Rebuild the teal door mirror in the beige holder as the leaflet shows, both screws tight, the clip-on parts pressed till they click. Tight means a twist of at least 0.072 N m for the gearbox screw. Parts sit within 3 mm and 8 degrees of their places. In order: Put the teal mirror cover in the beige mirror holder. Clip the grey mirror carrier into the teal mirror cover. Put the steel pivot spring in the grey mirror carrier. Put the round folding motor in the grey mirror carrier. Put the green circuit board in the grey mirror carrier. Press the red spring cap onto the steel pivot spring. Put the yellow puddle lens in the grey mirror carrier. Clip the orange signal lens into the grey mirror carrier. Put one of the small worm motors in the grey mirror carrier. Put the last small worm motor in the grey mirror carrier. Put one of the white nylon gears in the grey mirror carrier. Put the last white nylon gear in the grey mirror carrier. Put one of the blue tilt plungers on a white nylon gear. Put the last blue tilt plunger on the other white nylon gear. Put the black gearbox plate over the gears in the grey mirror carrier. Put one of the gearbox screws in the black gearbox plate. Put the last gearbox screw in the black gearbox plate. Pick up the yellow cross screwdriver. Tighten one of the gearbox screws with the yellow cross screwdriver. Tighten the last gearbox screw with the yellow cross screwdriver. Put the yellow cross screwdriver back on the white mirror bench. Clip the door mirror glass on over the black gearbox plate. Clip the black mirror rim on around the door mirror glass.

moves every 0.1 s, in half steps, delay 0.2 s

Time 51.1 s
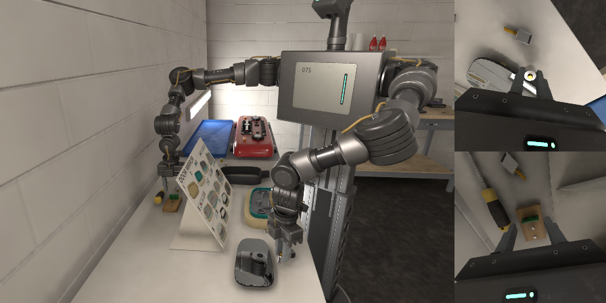C520 R439641506500600500600500491057e448530551 L538645415500600500540500408022e581541389

L482474631500542500500
L482480631500542500500
L484480631500544500500
L484482631500544500500e433492595
L484490627500542500500e441496597
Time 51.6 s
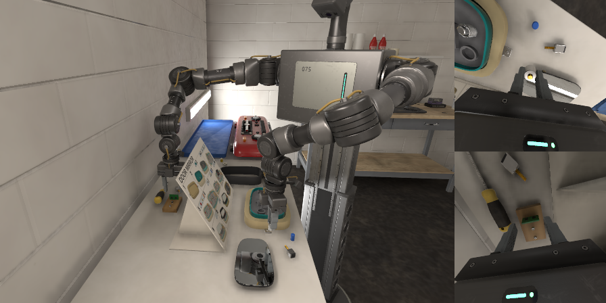C520 R439641506500600500600500491057e448530551 L534636442500600499510499400022e566536402

L485504615500536500500e455514591
L489520583502526500500e478538563
L494530546502516500500e493542537
L499524516
hold
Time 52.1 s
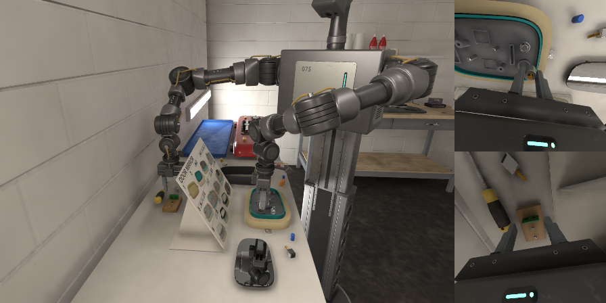C520 R439641506500600500600500491057e448530551 L530635471500600499478499402022e554538423

hold
hold
hold
L500500500
L502504500
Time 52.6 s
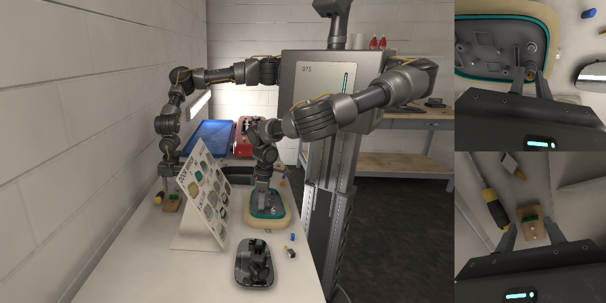C520 R439641506500600500600500491057e448530551 L530638473500600500475500403022e554542425

L502508498
L502512500
L500512500
L500512500
L500512500
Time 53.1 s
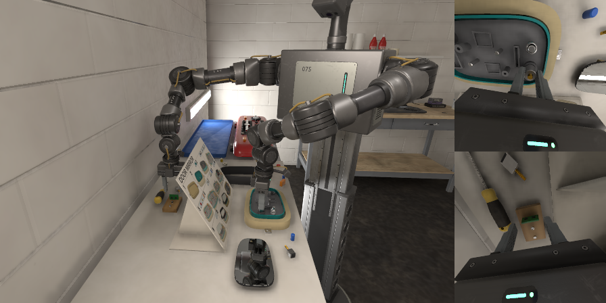C520 R439641506500600500600500491057e448530551 L530639473500600500475500403022e555543425

L502510500
hold
hold
hold
R500510498
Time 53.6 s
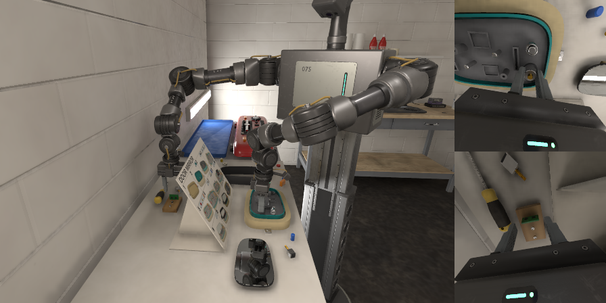C520 R439641506500600500600500491057e448530551 L530642473500600500475500403022e555544425

R500518498
R500524498
R498522498
R500520498
R500518500
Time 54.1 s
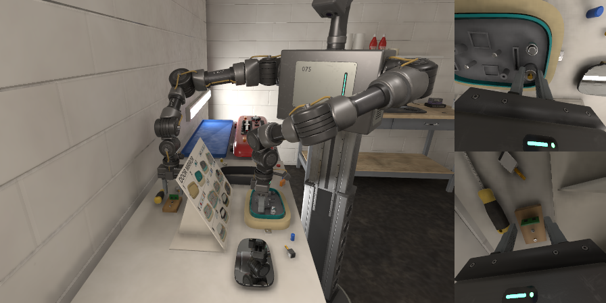C520 R439644506500600500600500491057e448531549 L530642473500600500475500403022e555544425

R502514500
hold
R500502500
hold
R500500500500500500460
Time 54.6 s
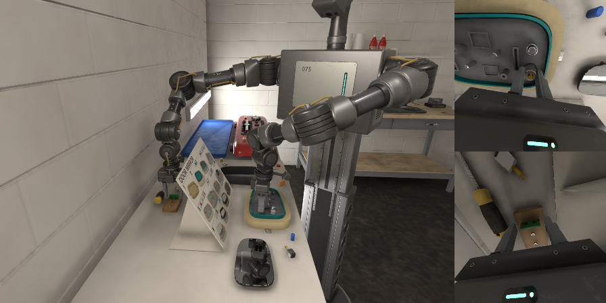C520 R439648506500600500600500491057e449534548 L530642473500600500475500403022e555544425

R502500500500500500460
R502500500500500500460
R500500500500500500460
R500500500500500500460
hold
hold
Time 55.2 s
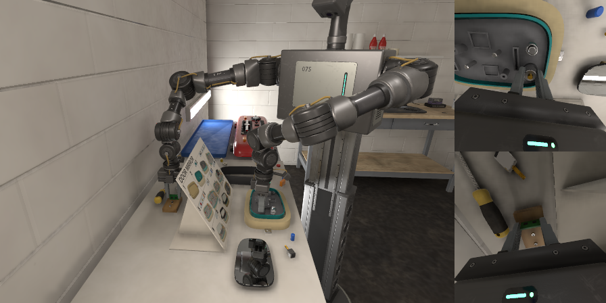C520 R439648506500600500600500491039e449534548 L530642473500600500475500403022e555544425

hold
L500502500498500500510
hold
L500500500500500500500
hold
R500486500 L502486498
R500462500 L503462494
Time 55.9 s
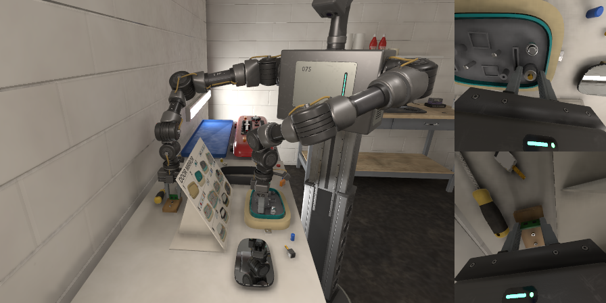C520 R439648506500600500600500491039e449534548 L530642473500600500475500403032e555544426

R500428500 L514438480500502500500
R502394500e495434529 L532422459500504500500
R502368500 L554426429500506500500
R502356498 L571446403500508500500
R507354497502496500500 L584470385500510498500e566458388
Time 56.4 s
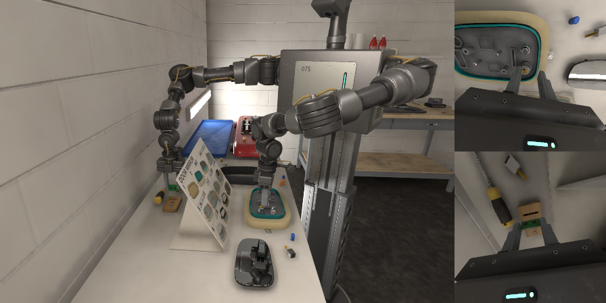C520 R439633506500600499600500491039e448527553 L533630468500600500474500404032e556538420

R511356496502492500500e505428527 L587480382500512498500e575458390
R520358493502482498500e509428520 L585482382500512498500e589460394
R530362493500472498500e510422512 L584482387500512498500e596468398
R549370487500454498500e514418503 L575486402500510498500e595474418
R573384479500432500500e518406489 L559490423
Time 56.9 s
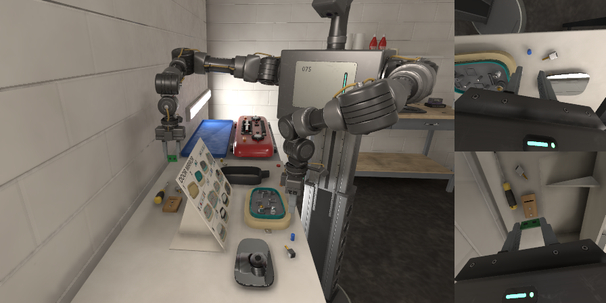C520 R441598505500600500600500499039e449509561 L553623441500600500465500406032e572527394

R597412473502412500500e515420474 L537494452500504500500
R613452470502396500500e510442457 L517496477
R622494470502388498500e503468440
R624522466500382498500
R626542467500382498500
